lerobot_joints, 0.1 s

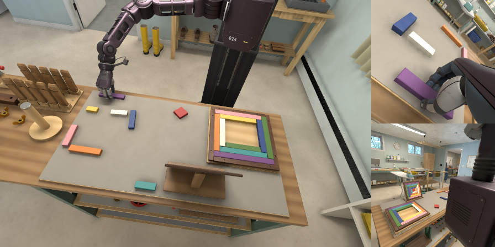R joints 82 74 -109 64 126 -33 -41, 503 -494 29, 0 0 -100, 98 21 0, 21, tips 12 21 105, 20 54 106, 6 54 106, -8 33 55, -18 33 50. Torso joints 648. Base. Camera 984 -17 665, -58 -12 -81, -32 94 9
{"j1.pos": 82.1, "j2.pos": 73.5, "j3.pos": -109.2, "j4.pos": 64.4, "j5.pos": 125.6, "j6.pos": -32.8, "j7.pos": -40.6, "grip.pos": 26, "thumb_x.pos": 12.4, "thumb_y.pos": 20.7, "thumb_z.pos": 105.1, "index_x.pos": 20.1, "index_y.pos": 54.4, "index_z.pos": 105.9, "middle_x.pos": 5.6, "middle_y.pos": 54.4, "middle_z.pos": 106.1, "ring_x.pos": -8.0, "ring_y.pos": 33.5, "ring_z.pos": 55.4, "little_x.pos": -17.6, "little_y.pos": 32.7, "little_z.pos": 49.9, "t1.pos": 648.4, "forward.pos": 0.0, "left.pos": 0.0, "turn_left.pos": 0.0}

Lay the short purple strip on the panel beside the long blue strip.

{"j1.pos": 82.1, "j2.pos": 73.5, "j3.pos": -109.2, "j4.pos": 64.4, "j5.pos": 125.6, "j6.pos": -32.8, "j7.pos": -40.6, "grip.pos": 6, "thumb_x.pos": 13.9, "thumb_y.pos": 35.9, "thumb_z.pos": 101.1, "index_x.pos": 19.1, "index_y.pos": 47.4, "index_z.pos": 103.9, "middle_x.pos": 5.1, "middle_y.pos": 51.7, "middle_z.pos": 103.5, "ring_x.pos": -8.0, "ring_y.pos": 33.4, "ring_z.pos": 53.9, "little_x.pos": -17.5, "little_y.pos": 32.7, "little_z.pos": 48.9, "t1.pos": 648.4, "forward.pos": 0.0, "left.pos": 0.1, "turn_left.pos": 0.0}
